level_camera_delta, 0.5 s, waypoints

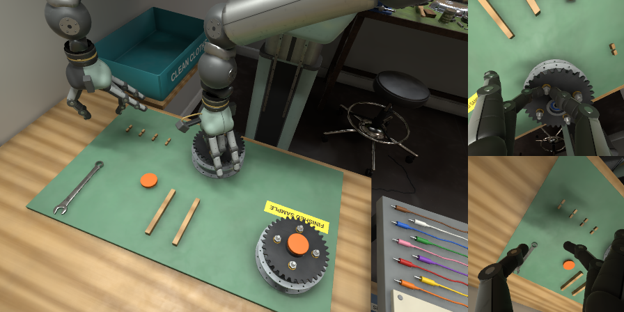R -293 481 534, 0 100 1, 94 -1 35, 58, tips 0 -39 145, 23 103 129, 0 37 146, -23 101 131. L -3 522 470, 0 100 0, -51 0 86, 8, tips 0 14 144, 23 -83 144, 0 -11 144, -23 -85 142. Base. Camera 626, 8 76 65, 99 -10 0

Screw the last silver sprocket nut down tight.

R500500500500500500501t500500500i500500500m500500500r500502498 L501500500500491500509t500504501i500483488m500495501r500485490 B500500500
